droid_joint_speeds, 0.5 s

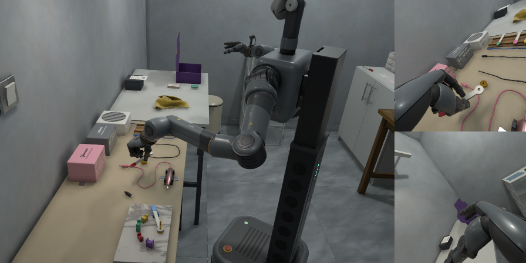R joints -8 17 40 138 -143 58 -109, 505 -376 385, 88 40 -25, 43 -90 10, 96, tips 17 -13 122, 29 106 123, 6 107 125, -18 107 121. L joints -31 61 13 122 58 -48 17, 437 442 98, 2 -14 -99, -100 -1 -2, 0, tips 24 -36 124, 25 -61 124, 6 -36 73, -12 -33 68. Torso joints 670. Camera -317 1296 818, 45 -76 -46, -85 -53 5

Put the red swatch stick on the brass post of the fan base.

[0.00, 0.00, 0.00, 0.00, -0.01, 0.00, 0.00, 0.00, 0.000, 0.000, 0.000, 0.000, 0.000, 0.000, 0.000, 0.000, 0.000, 0.000, 0.000, 0.000, -0.45, -0.08, 0.65, -0.35, 1.07, -0.18, -1.36, 1.00, 0.000, 0.000, 0.000, 0.000, 0.000, 0.000, 0.000, 0.000, 0.000, 0.000, 0.000, 0.000, 0.000]
